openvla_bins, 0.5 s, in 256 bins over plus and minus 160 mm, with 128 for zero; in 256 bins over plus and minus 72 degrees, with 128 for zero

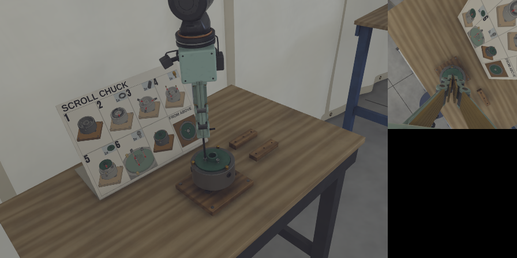R 24 0 938, 8 83 56, -4 -55 83, 4. Camera 1597, -8 -83 -56

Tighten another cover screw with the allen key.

128 127 127 122 71 90 0
